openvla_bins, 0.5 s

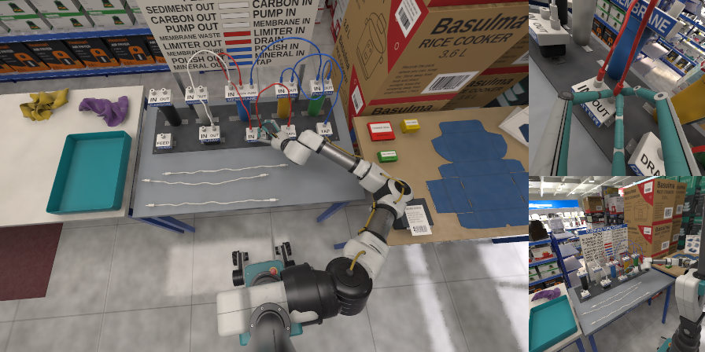R -11 -231 1059, -50 -50 71, 84 -47 26, 10, tips 0 -14 197, 13 6 199, 3 4 193. Base. Camera 1738, 0 -36 -93

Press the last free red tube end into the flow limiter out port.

125 119 101 164 120 124 12 128 128 128 128 128 128 128 128 128 128 128 128
